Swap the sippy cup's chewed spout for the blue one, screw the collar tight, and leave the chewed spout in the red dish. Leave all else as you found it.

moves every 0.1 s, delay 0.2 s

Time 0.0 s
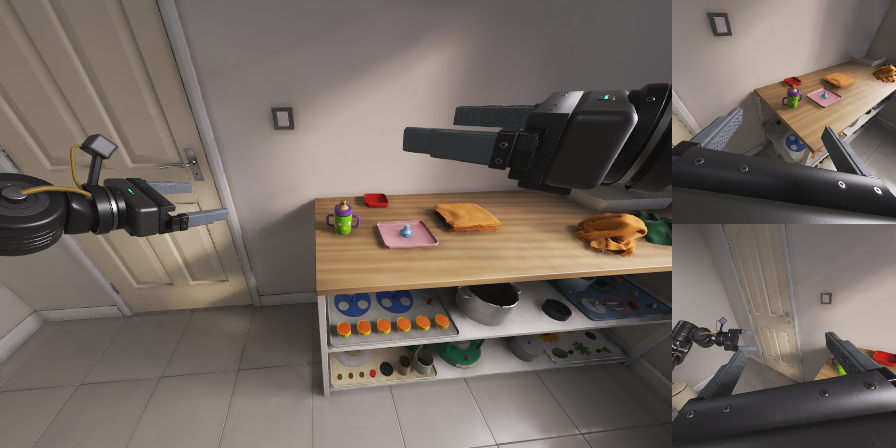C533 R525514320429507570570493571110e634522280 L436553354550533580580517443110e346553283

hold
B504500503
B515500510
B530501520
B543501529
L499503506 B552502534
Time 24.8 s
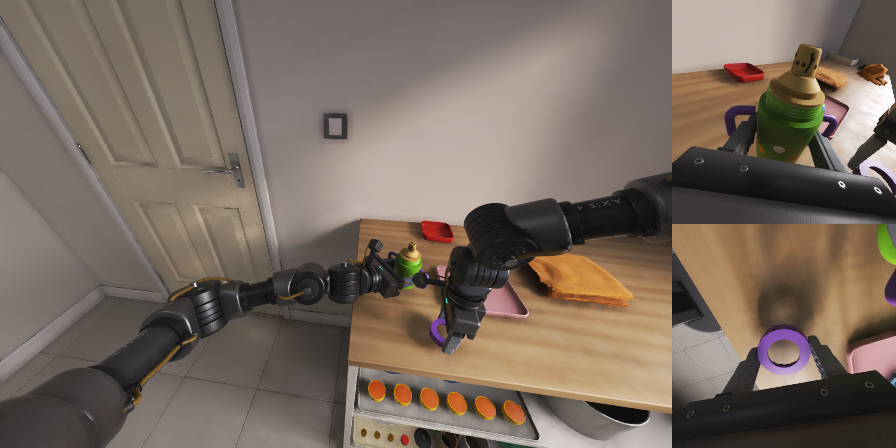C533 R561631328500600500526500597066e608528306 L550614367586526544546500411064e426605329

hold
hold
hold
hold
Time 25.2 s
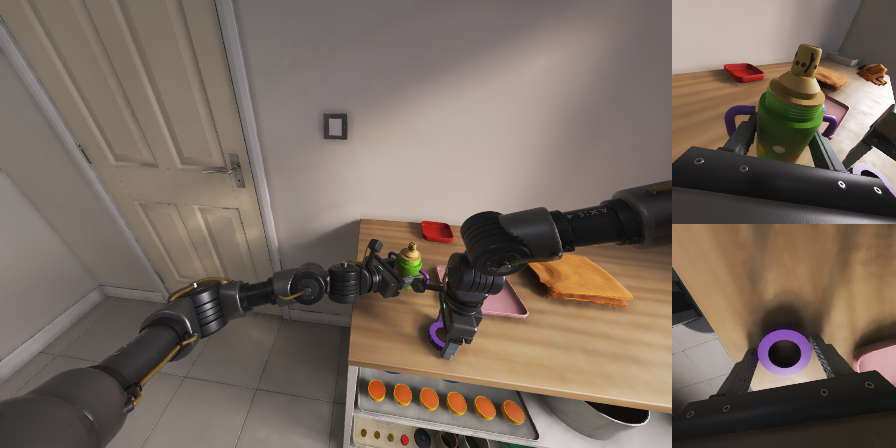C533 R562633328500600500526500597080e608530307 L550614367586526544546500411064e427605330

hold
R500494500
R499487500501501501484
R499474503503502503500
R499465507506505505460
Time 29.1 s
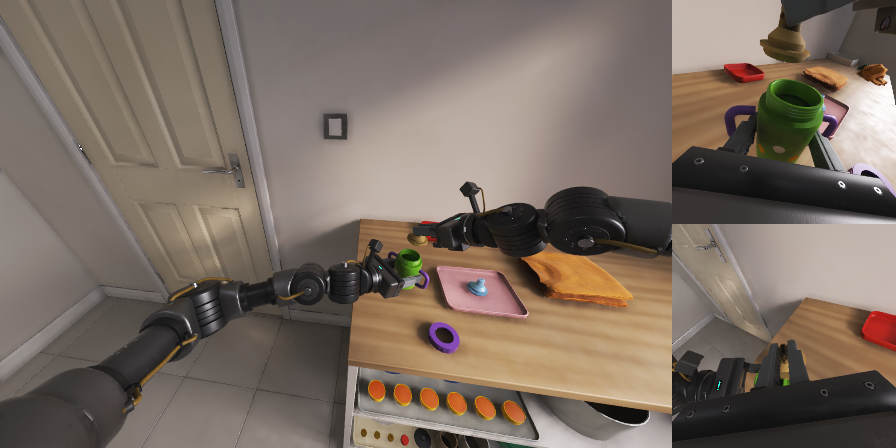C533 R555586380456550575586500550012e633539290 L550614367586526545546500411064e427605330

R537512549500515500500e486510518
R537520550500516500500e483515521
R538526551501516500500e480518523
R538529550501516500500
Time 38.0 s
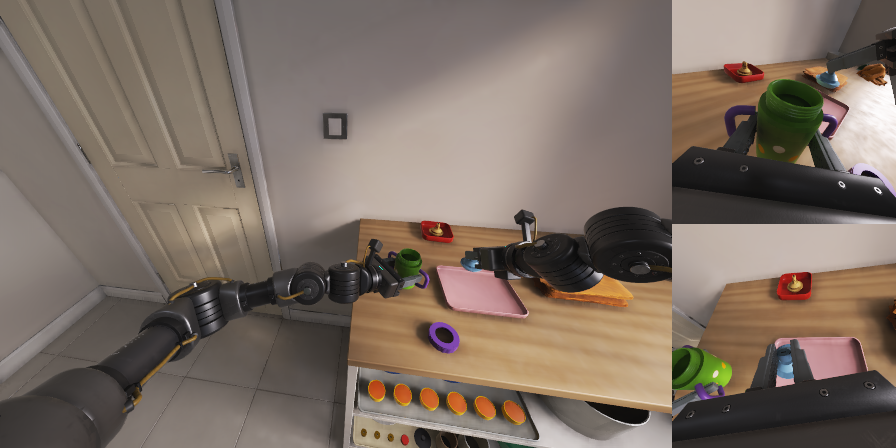C533 R584596366489561578599500515019e642539278 L550614367586526544546500411064e426605330

R446483502500479500500
R444493501500480500500
R444499500500481500500
R456505500500485500500
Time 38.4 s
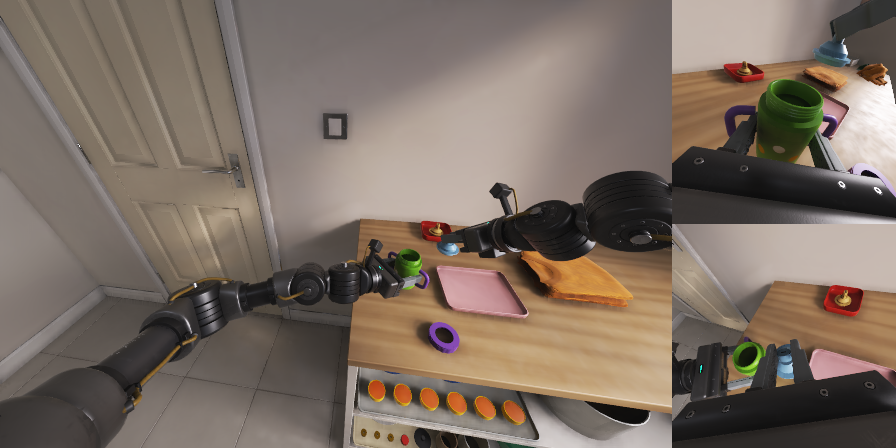C533 R562586367466562571590499544019e636535285 L550614367586526545546500411064e426605330

R470508500500489501500
R486508500
R496507499500498500500
hold
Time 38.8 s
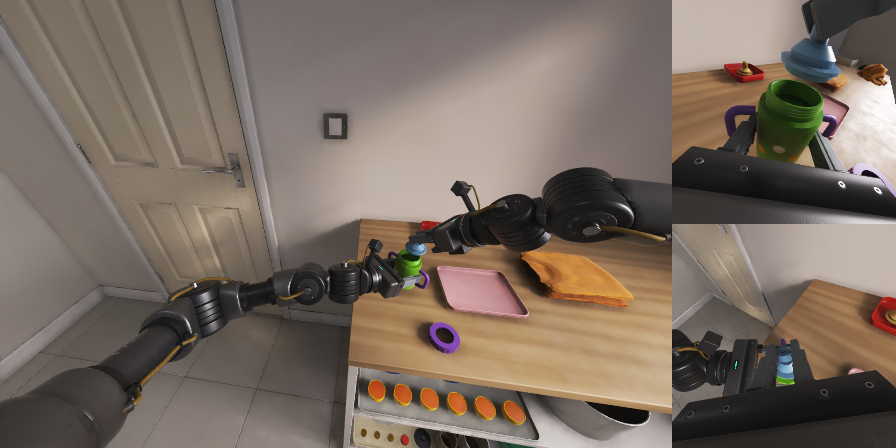C533 R546588367453562563580499560019e631538291 L550614367586526544546500411064e427605329

R500501500500500500500
hold
R500500500
hold
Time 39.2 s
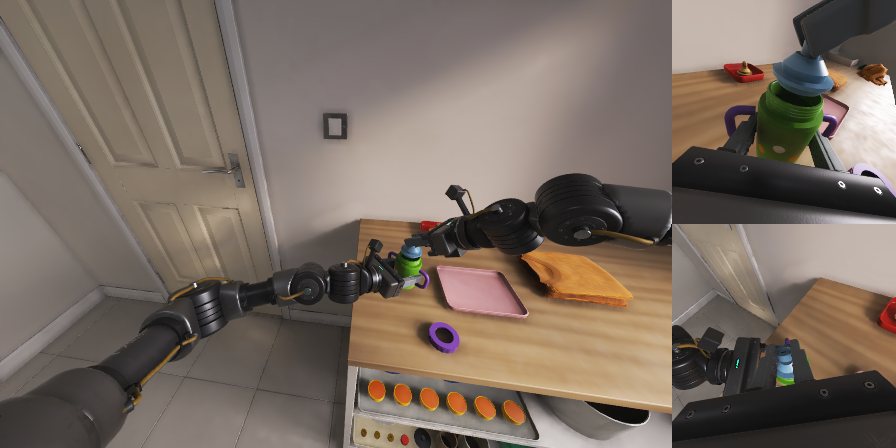C533 R545589367452562563579499561019e631538291 L550614367586526544546500411064e426605330

R500501499
R499503500
R499506500e499500501
R500507500
R500507500
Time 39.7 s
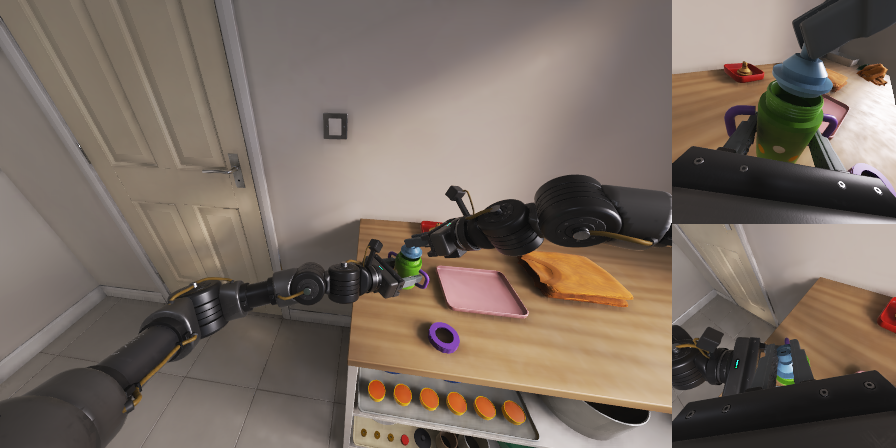C533 R545590367452562563579499561019e631538292 L550614367586526544546500411064e426605330

R500506500500500500511
R500504500
hold
hold
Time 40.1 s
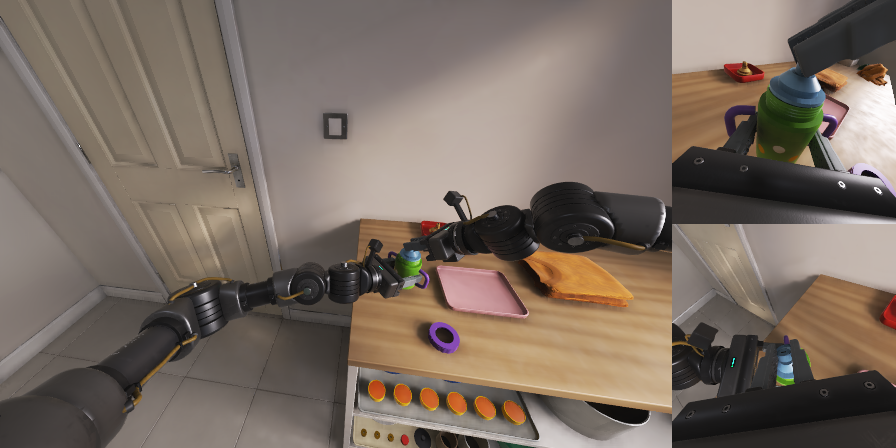C533 R545593367452562563579499561020e631540292 L550614367586526544546500411064e426605330

hold
hold
R502496497
R504492494500500500512
R508487487500499498500
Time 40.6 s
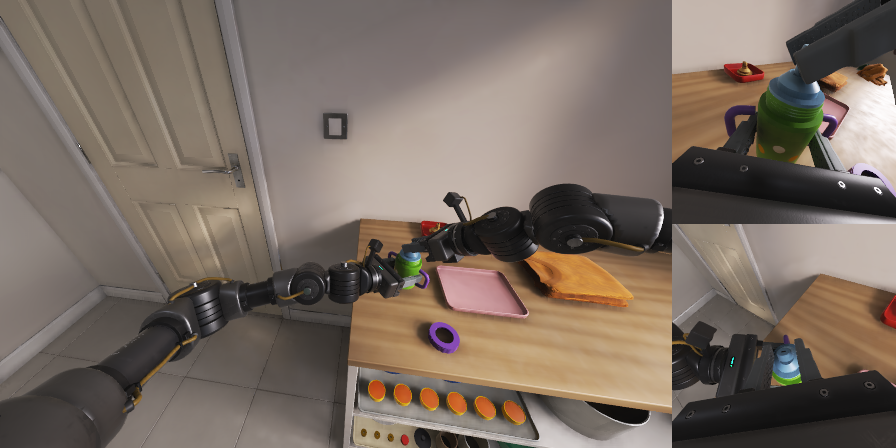C533 R546593367452562563579499561030e631540291 L550614367586526544546500411064e427605329

R511485479499497494533
R514487469497493488500
R516494461495488482530
R516507456492483476500e496471490
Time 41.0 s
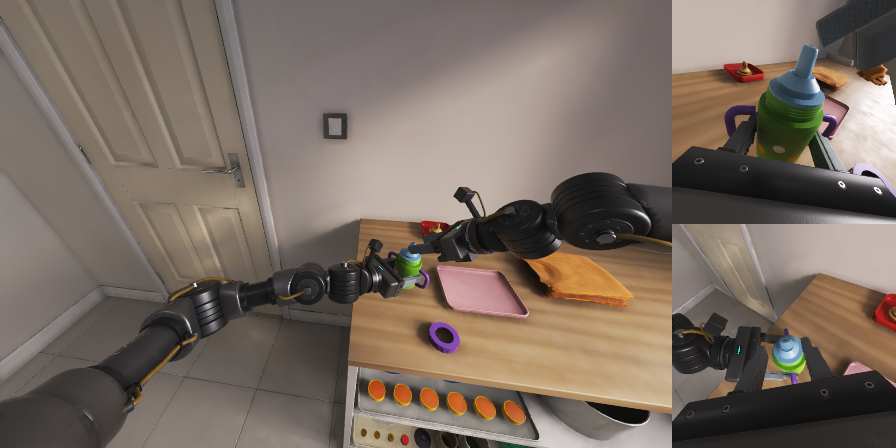C533 R550588359455567559576494565061e634533286 L550614367586526544546500411064e426605330

R515520455490479472508e488472499
R514533459489476472500e482480509
R513541465487475473500
R511547469485473475500
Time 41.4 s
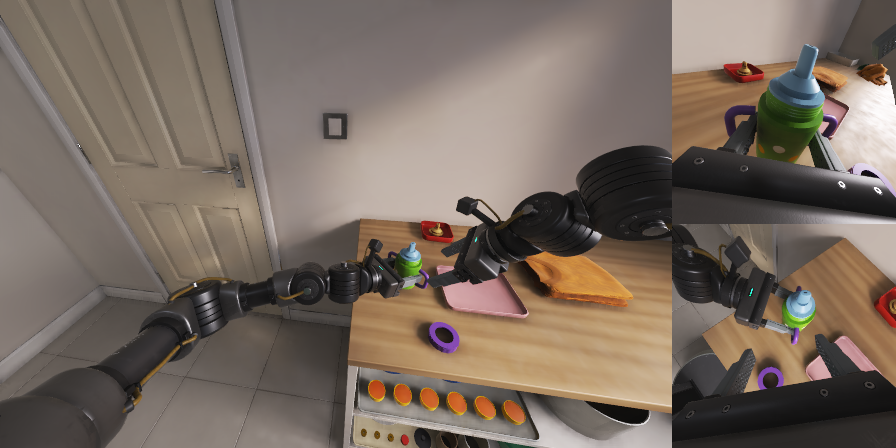C533 R556594341469587539549480584084e631523285 L550614367586526545546500411064e427605330

R510548474485473477500
R508542481485475481500
R506533487487479485500
R503522493490485490500
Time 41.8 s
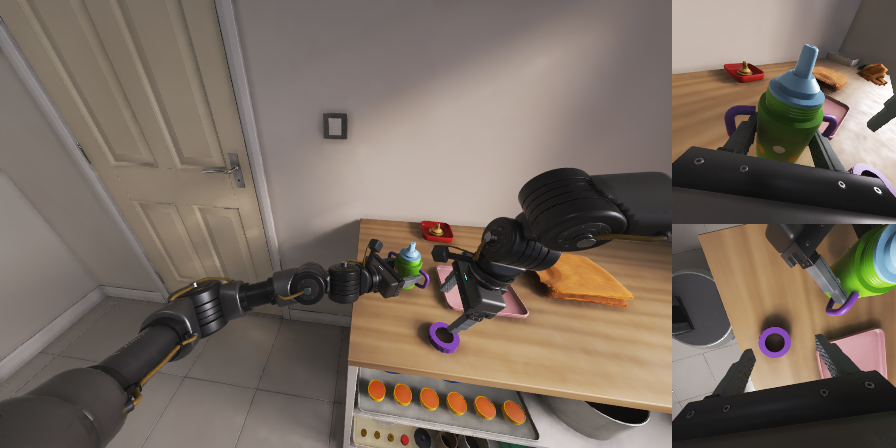C533 R560614330490599511508490599084e619524297 L550614367586526545546500411064e427605330

R501514496494491494500e482501513
R501506499497496497500
hold
hold
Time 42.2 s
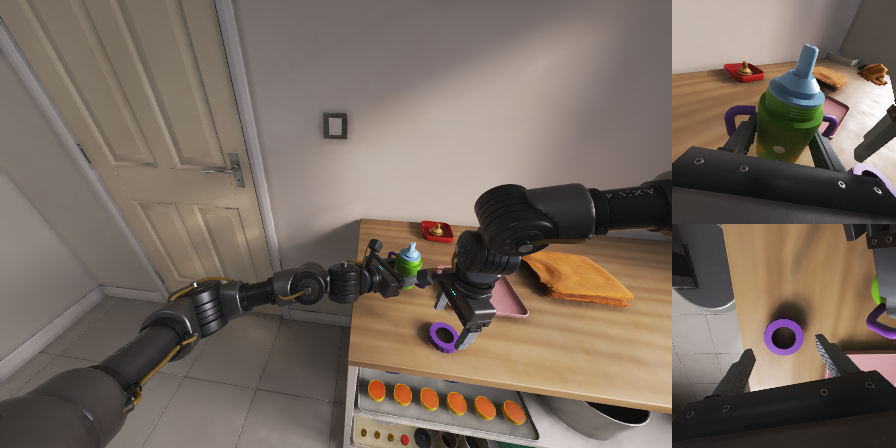C533 R561621328500600500492500600084e611525303 L550614367586526544546500411064e427605329

hold
R500506500
R500513500501500500496
R501521500
R501525500
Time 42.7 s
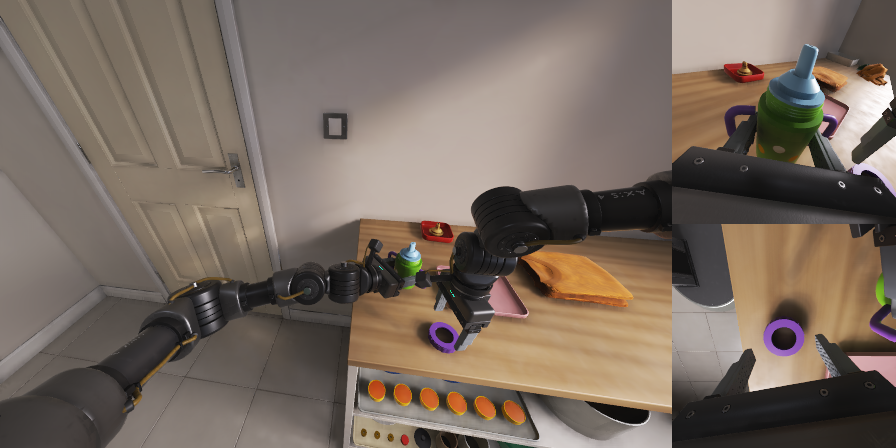C533 R562622328500600500492500600084e611525303 L550614367586526544546500411064e427605330

R500522500
R500514499
R500506499
hold
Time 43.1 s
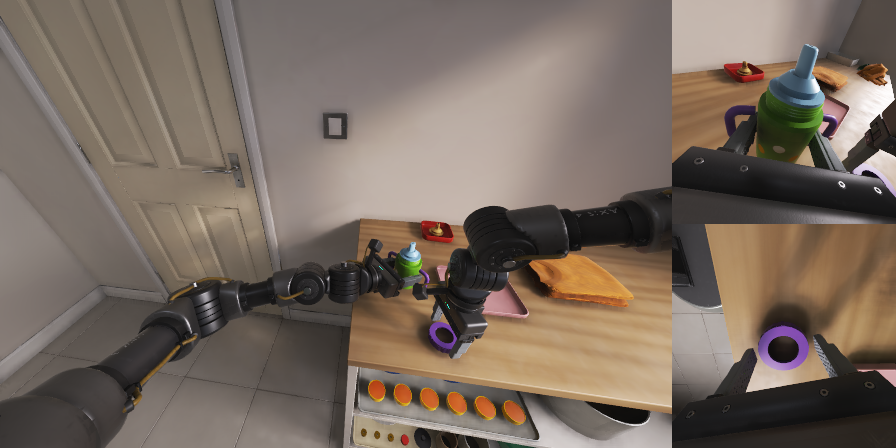C533 R562632328500600500492500600080e611533306 L550614367586526544546500411064e426605329

R500500500
R500500500500500500471
hold
hold
hold
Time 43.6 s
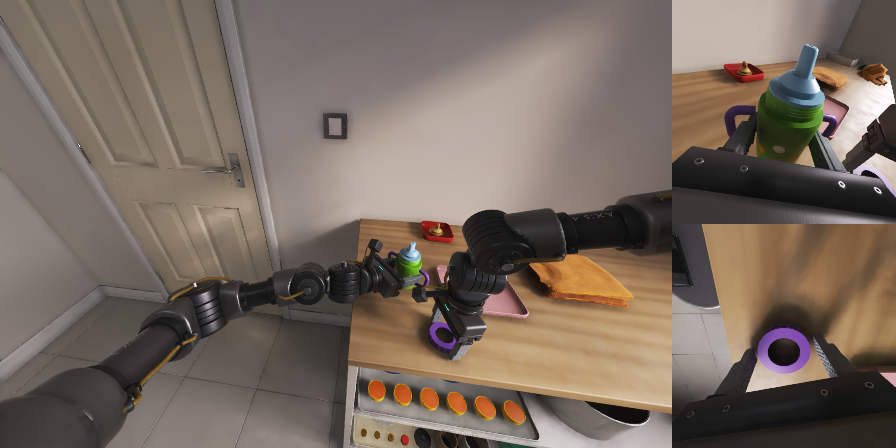C533 R562632328500600500492500600077e611533306 L550614367586526544546500411064e426605330

hold
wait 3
R500493500
R499484500
R498471503500497500500
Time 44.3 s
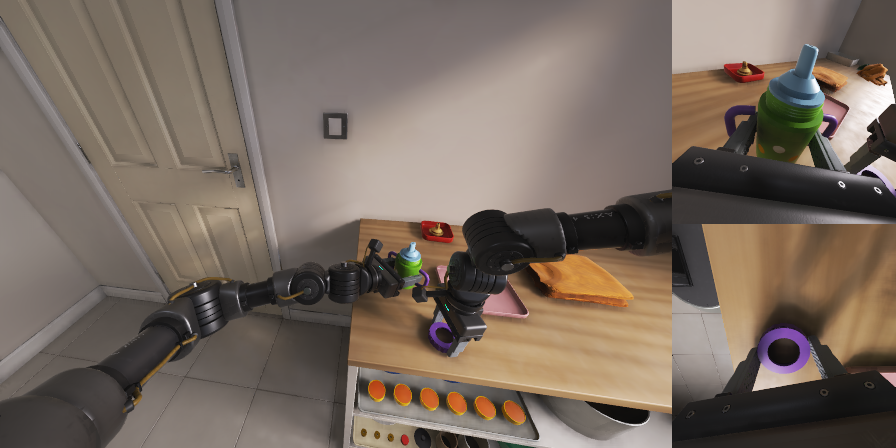C533 R562632328500600500492500600066e611533306 L550614367586526544546500411064e427605330

R497460506500494500500
R495450512500489500500e491464489
R493446518499484500500
R491443522499481500500
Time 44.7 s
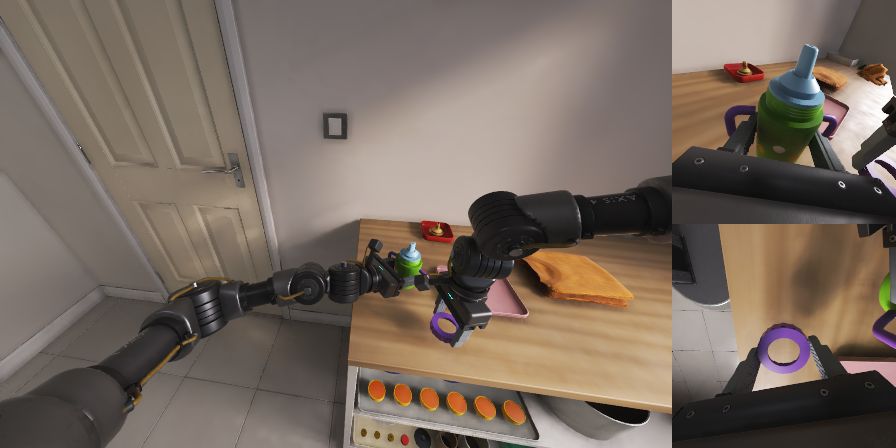C533 R561618330500600501486499599066e610522302 L550614367586526544546500411064e426605330

R490444523500480499500
R488448527500479499500
R487458531500480500500
R483474542500479500500
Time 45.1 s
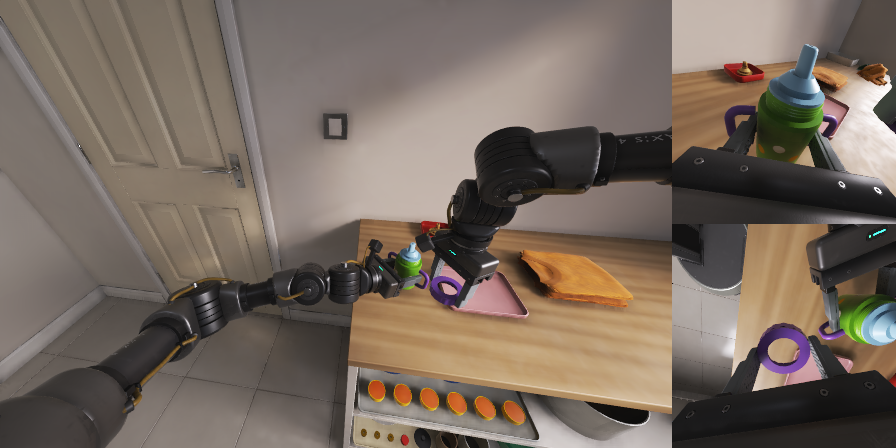C533 R558598338500600500462500593066e604511299 L550615367586526545546500411064e426605329

R480489551500479500500
R480504549500482500500
R484515539501486500500
R492524522501492500500
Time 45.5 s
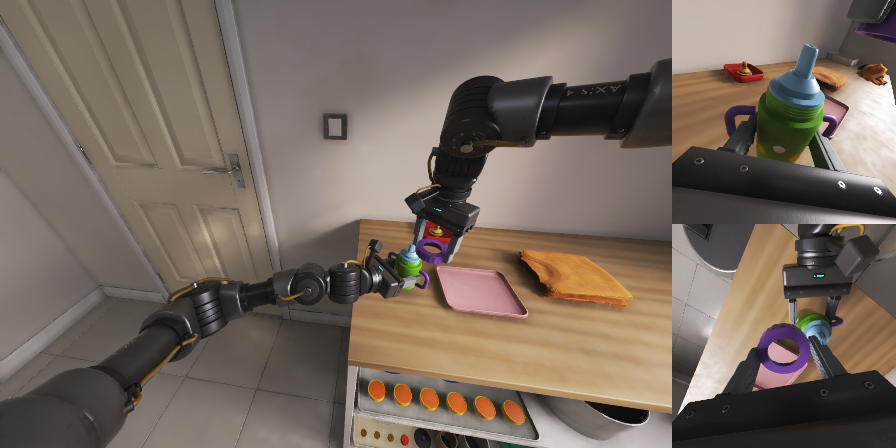C533 R551585355500600499437501577066e586506304 L550614367586526545546500411064e426605330

R498528508501496500500
R501523501501499500500
R500514500
R499506500
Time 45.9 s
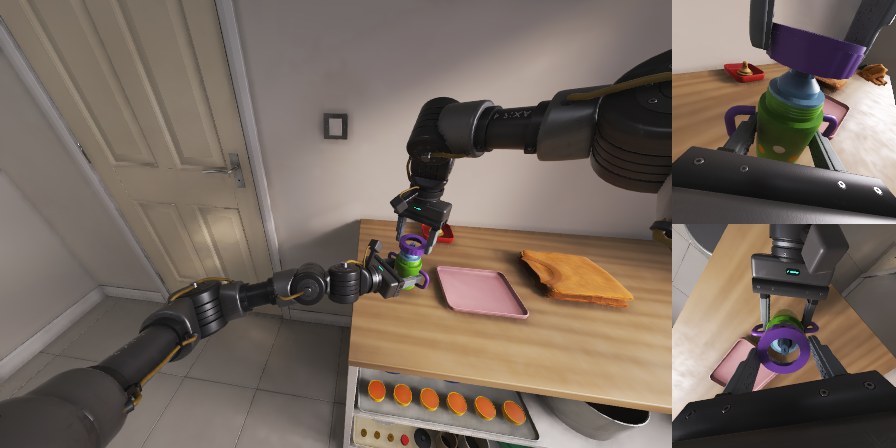C533 R547594365500600499427500568066e576512310 L550614367586526544546500411064e427605329

hold
hold
R501500499
hold
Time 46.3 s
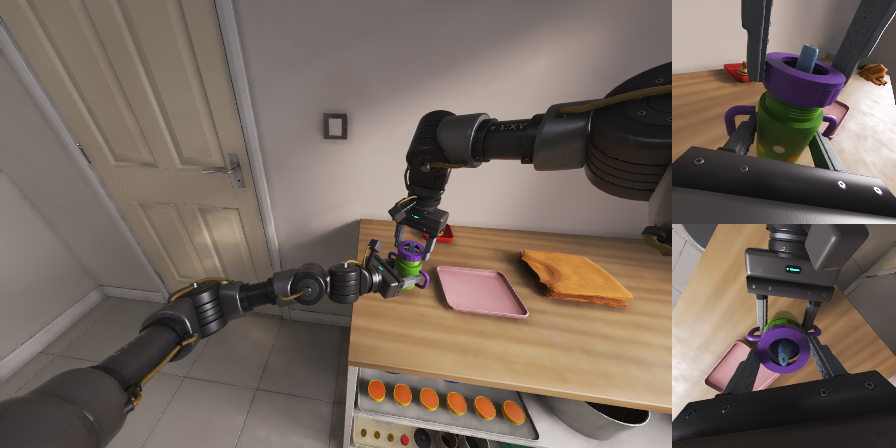C533 R547597365500600500427500568066e577514311 L550614367586526544546500411064e427605329

R501503500
R501506500
R501508500
R500507500
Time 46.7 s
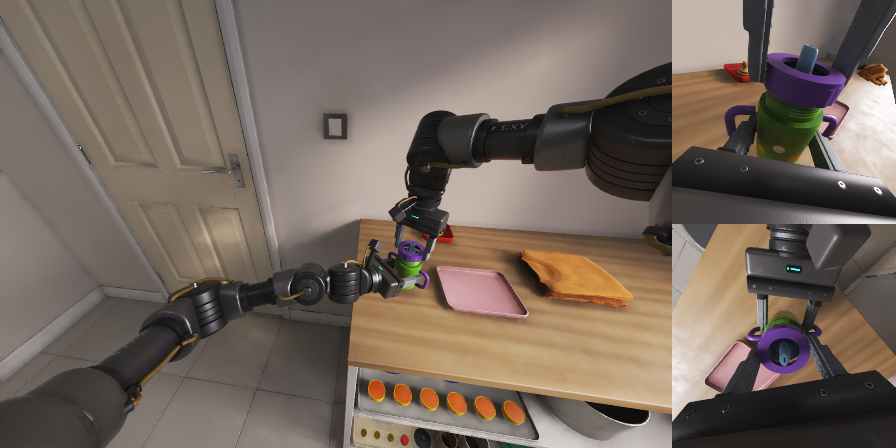C533 R547598366500600500427500568066e578515311 L550614367586526544546500411064e427605330

R500504500
hold
hold
R500501500500522499500 L499499500500498500500
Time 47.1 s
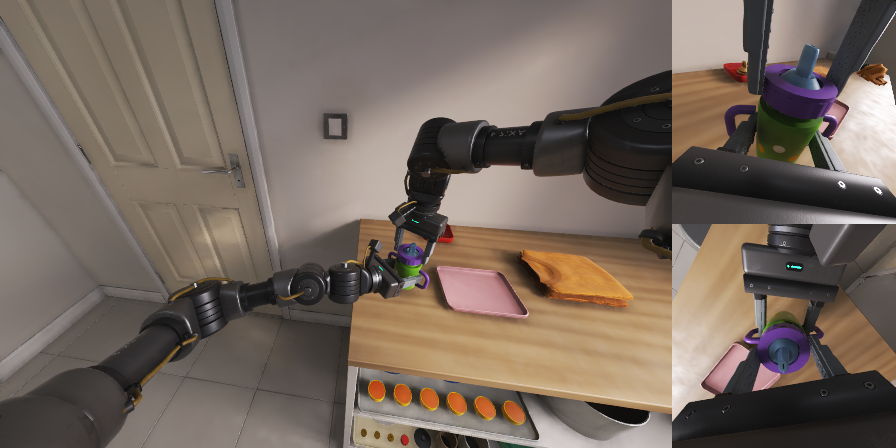C533 R547601366499600500427500568066e578516312 L550615367586526544546500411064e427605329

R501501500499544499500 L499499500500496500500
R501501499499554499500e502508503 L500499500500496500500
R501501499500555500500e501503502 L500499500501496500500
R500501499500555500500e500501501 L499498500501496500500
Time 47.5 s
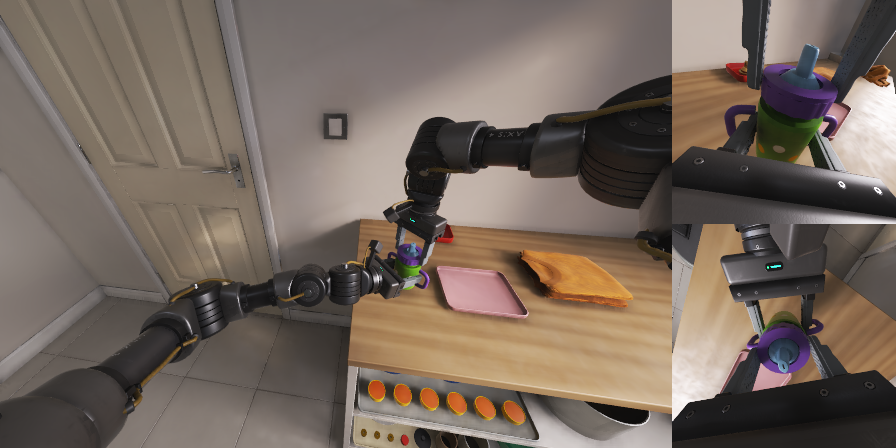C533 R547601366500600500450500587066e579518313 L550615367585526547548499413064e427606329

R500500499499554500500e500502501 L499498500501496500500
R500501500499555500500e499500500 L499498500501496500500
R500501500499554500500 L500499500501496500500
R501501500499555499500e499502501 L500498500501496499500
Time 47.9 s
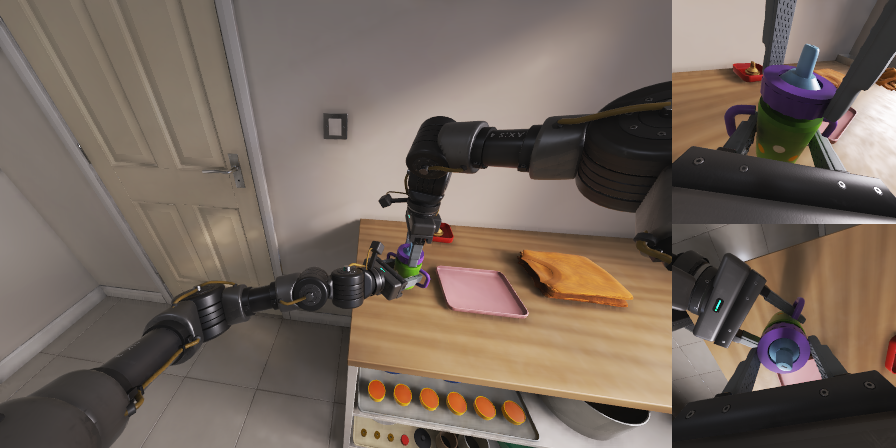C533 R547601366499600500536501593066e580519313 L550614367581526552554500416064e429607329

R500501500499555500500e500500500 L500499499501496499500
R500501500500555500500 L499499499501496500500
R500501500500554500500e502500500 L499499499501496500500
R500501500500554500500e501499499 L499499500501496500500
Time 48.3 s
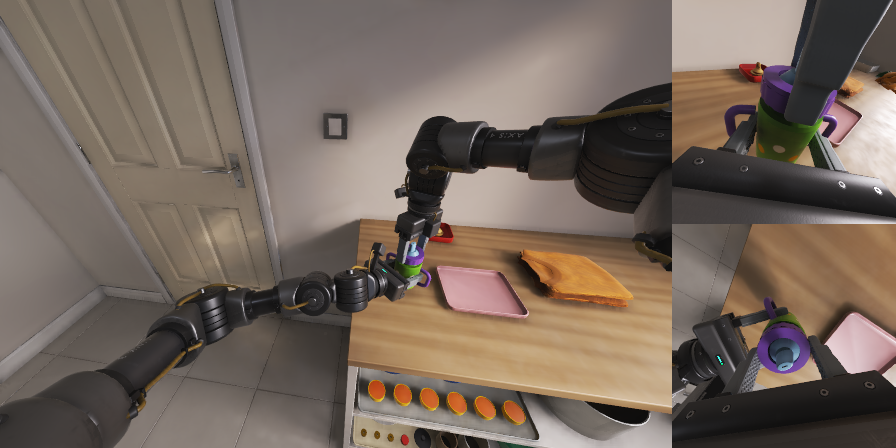C533 R547601366499600499587502549066e579519313 L550615368578526556558499419064e430608328

R500501500500555499500e500499499 L499498499500496499500
R500501500500555499500e501501500 L499498499500496499500
R501501501500555500500e502501500 L499498500500496499500
R501501501500555500500e502501500 L499499500500496500500
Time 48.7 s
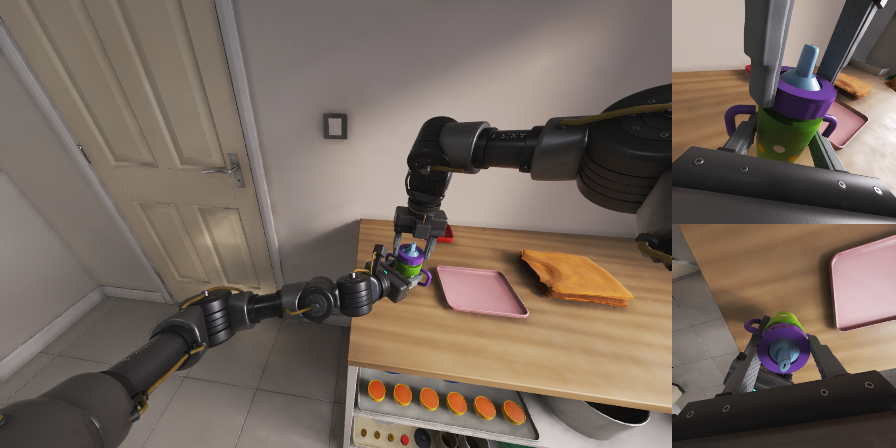C533 R547601365499600499593501463066e580519313 L550615368574526561564500423064e432610327

R501501501500554500500e502501500 L499499500500495500500
R501501500500555499500e501500500 L499498500500495499500
R501501500500555499500e501501500 L499499499500496499500
R501501500501554499500e502501500 L499499500500496499500
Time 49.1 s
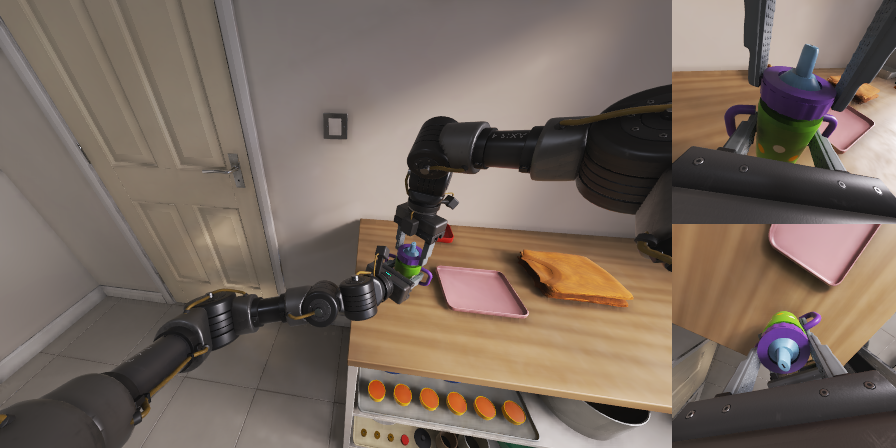C533 R547601365498600500539500408066e580519313 L549615368570526566568500427064e434611326

R501501501501554500500e501499499 L499499500500496499500
R501501501500555500500e501501500 L499499500500495500500
R501501500500556500500e500500500 L498499500499495500500
R501501500500555499500e500499499 L498499500499496500500
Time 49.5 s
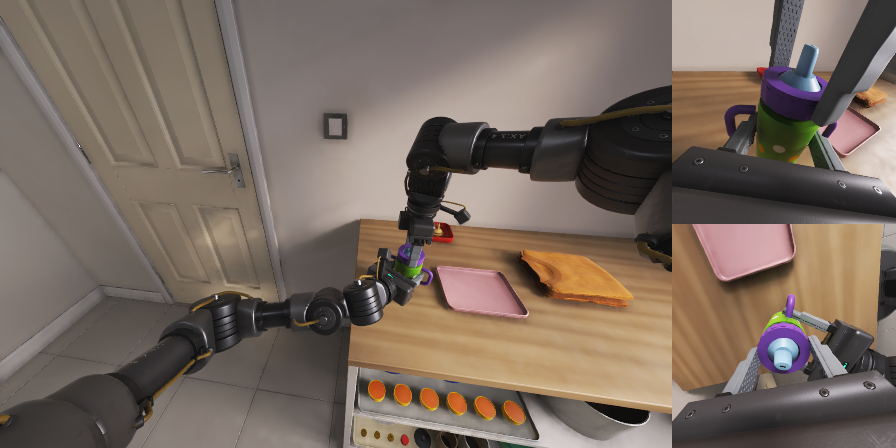C533 R547601366499600500462500407066e580519313 L549614368567525570572501431064e437611326

R501501500500555499500e500501500 L499499500500496499500
R501501500500555499500e500500500 L499499500500496499500
R501502500500555499500 L499499500500495500500
R501501500500555499500e502505502 L499499501500495500500
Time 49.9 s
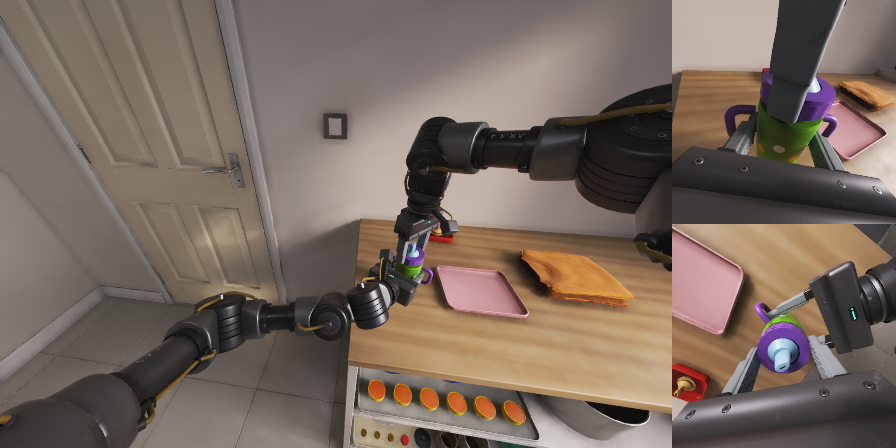C533 R547601366499600500407499462066e580519313 L549614368562525574576500436064e439611326

R502501500500551499510e501501500 L499499500500496500500
R501501500500533499500 L499499500
hold
hold
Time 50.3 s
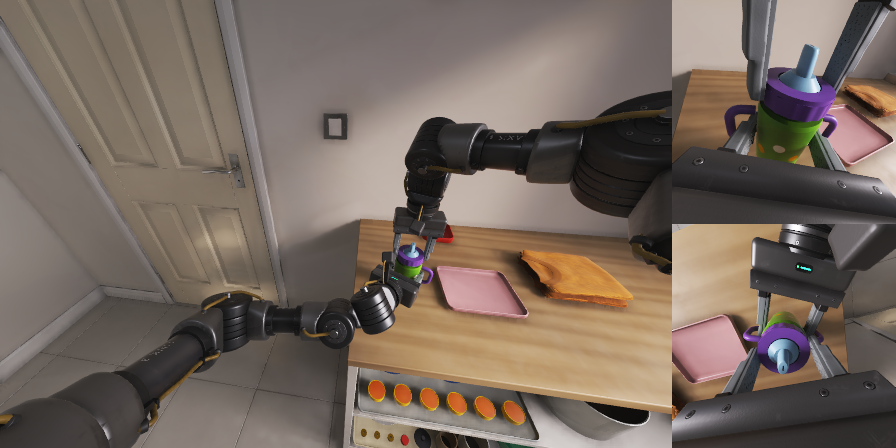C533 R547601366500600500406500534066e580520314 L549615368558525577580500440064e441610326

R500500500500496500500
R500499500501478500500 L500500500500502500500
R500499499501458500500e498490495 L501500499500503500500
R499499499500448500500 L500500499500504500500
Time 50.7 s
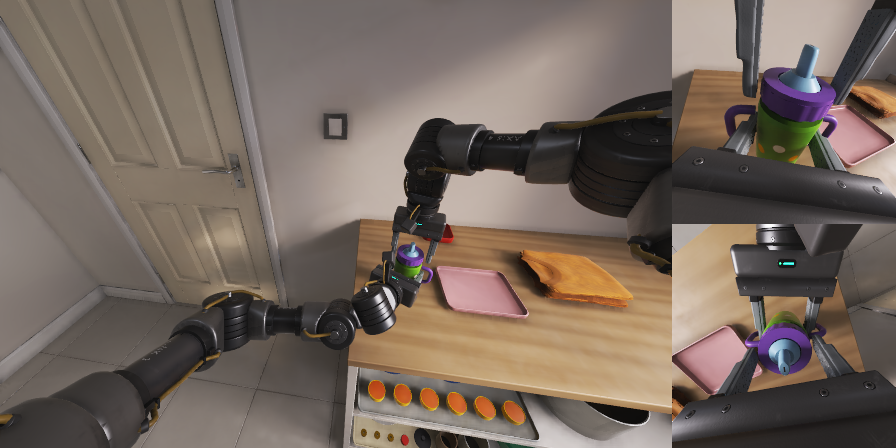C533 R547602366500600500407500537076e580521314 L549614368558525578580500440064e441610327

R499500500500445500500 L500499499500504500500
R500500500500445500500e495488495 L500499500500504500500
R500500500501445500500e498491496 L501499499500505500500
R500499500501446500500 L501500499500505500500
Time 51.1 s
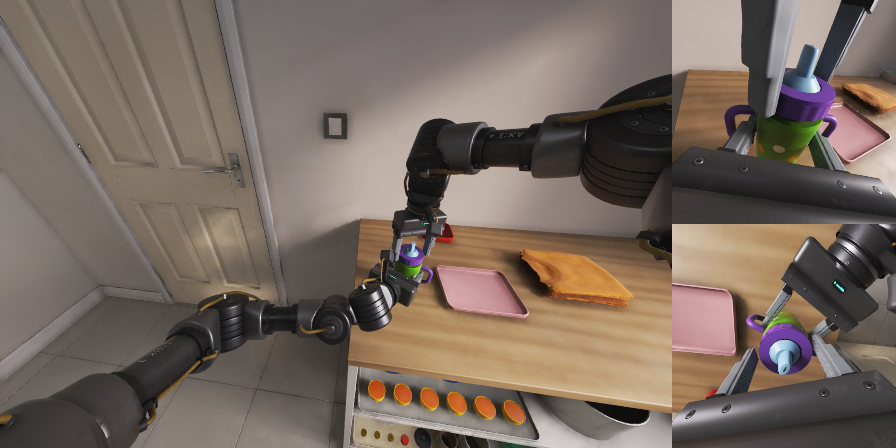C533 R547601366500600500404500471076e579517312 L549614368561526575577500436064e439611326

R500500500500446500500e501501500 L500500499500504500500
R500499500500445500500e502503501 L500500499500504500500
R500500500500445500500 L500500500500504500500
R501500500501445500500e500499500 L500500500500504500500
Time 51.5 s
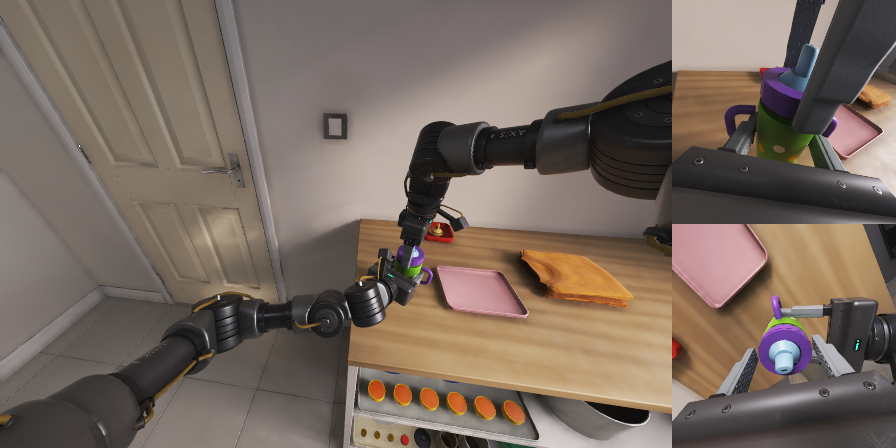C533 R547601366499600501454500411076e578514311 L549614368566526571573500432064e436611326

R500499499501445500500e502502501 L500499499500504500500e495502499
R500500499500446500500 L500499499500504500500
R500500500500446500500e499500500 L501500499500504500500
R499499500501445500500e501501501 L500499500500505500500
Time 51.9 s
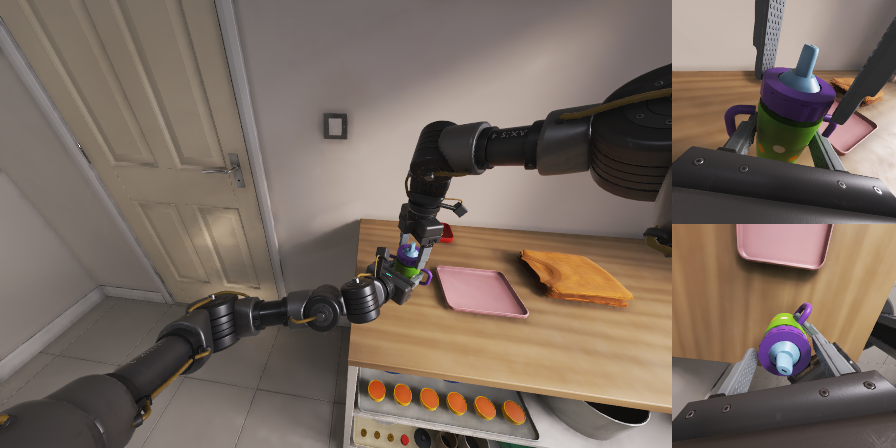C533 R547601366499600501531501405076e578514311 L549614368570526567569500428064e434611326

R499500500501445500500 L500499500500505500500
R500500499500445500500e499500500 L500499500500504500500
R500500499500445500500e500502501 L500500499500504500500
R501500500501445500500e500501501 L500500499500504500500
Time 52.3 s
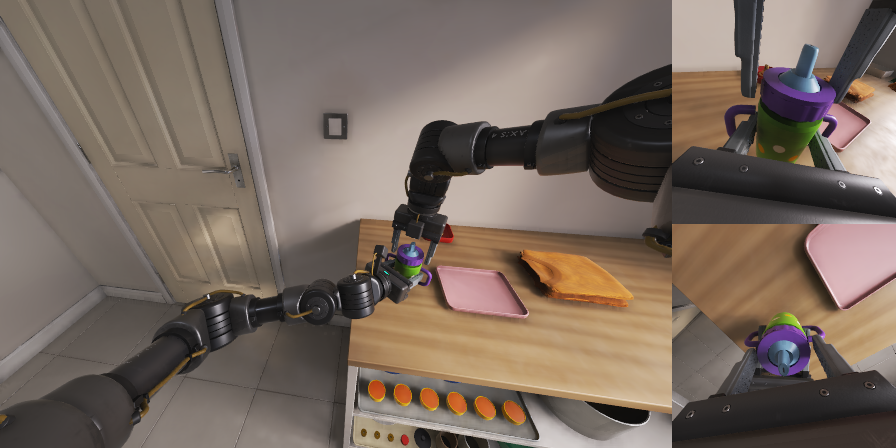C533 R547601366499600500589501455076e578514311 L549614368574526562564500423064e432611326

R501500500501446500500e499499500 L501499499500504500500
R500499500500445500500e499501501 L501499499500504500500
R499499500500445500500 L500499500500504500500
R499500500500445500500e498499499 L499500500500504500500
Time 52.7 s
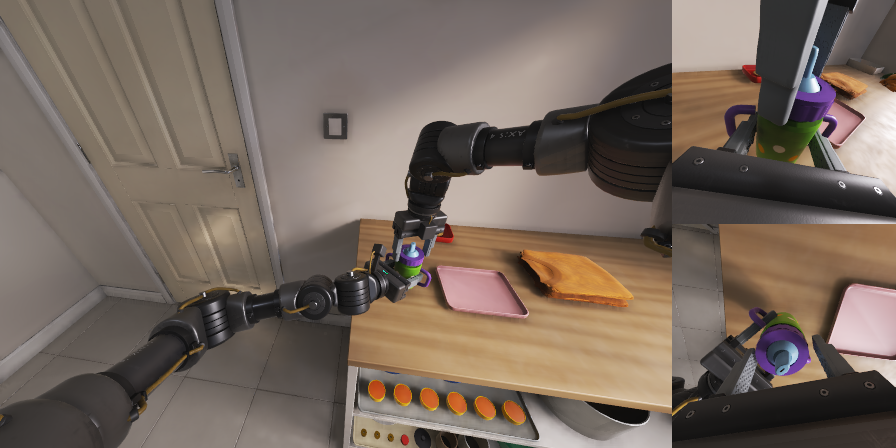C533 R547602365499600499591501540076e577515311 L550614367578526557559500419064e430609327

R500500499501446500500e501501500 L499500500500504500500
R500500499501446500500e502503501 L500499499500504500500
R501500500500445500500 L501499499500504500500
R500500500500445500500e499500500 L501500499500505500500
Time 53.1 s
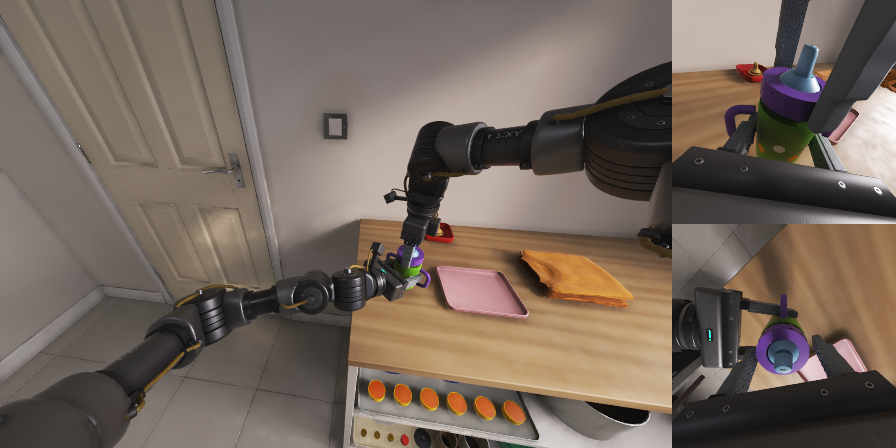C533 R547601365500600499535501594076e577515311 L550614367581526552554500416064e428608328

R499499500500446500500 L500500499500505500500
R500500500500446500500 L500499500500504500500
R500499500501449500500 L500499500500503500500
R500499499501467500500 L500499500500502500500
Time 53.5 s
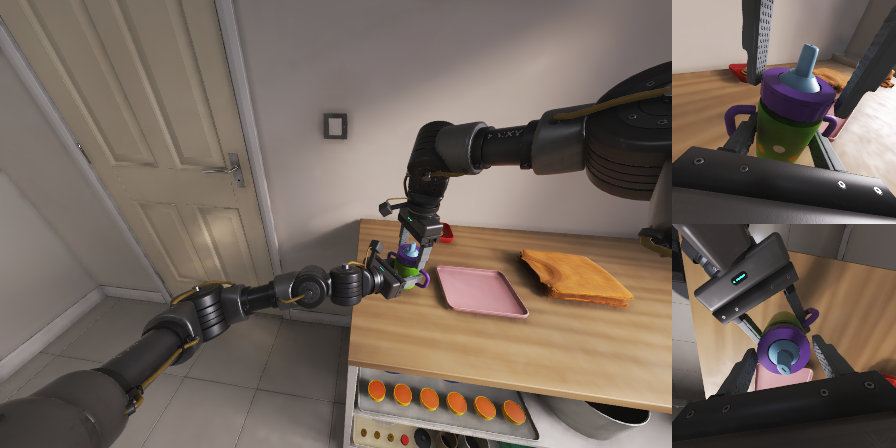C533 R547601366500600499458501591076e575513310 L550614367584526547548500413064e427606329

hold
L500500499
R500501500499500500474
hold
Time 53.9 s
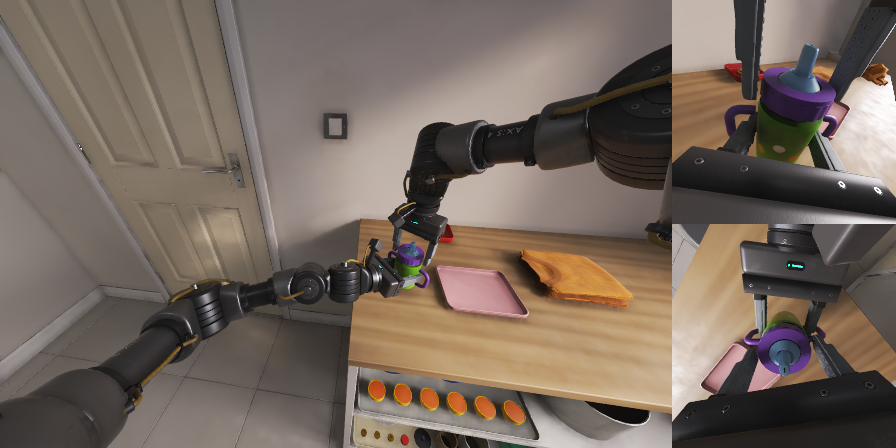C533 R547601366500600500426500568076e575511310 L550614367586526545546500411064e427606329

hold
hold
hold
hold
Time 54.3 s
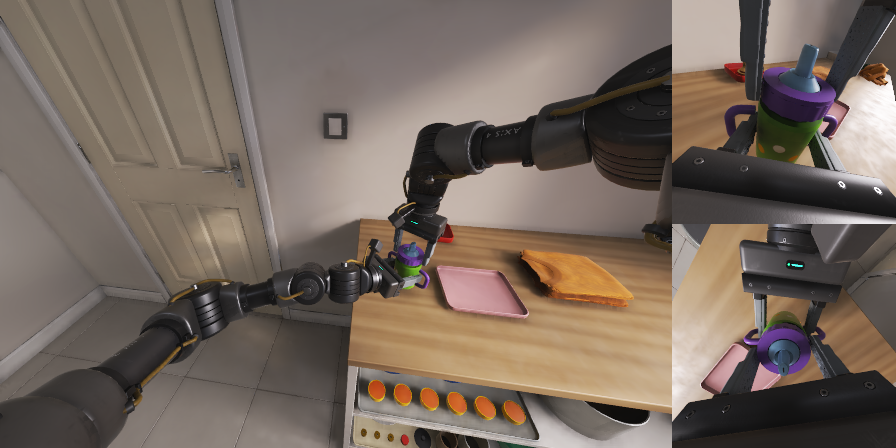C533 R547601366500600500426500568066e574511310 L550614367586526545546500411064e427606329

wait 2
R500500500500523500500 L500499500500498499500
R501500500500545500500 L500499501500496499500
R501500500500555500500 L500500501500496500500
R501500500501554500500 L500500500500496500500
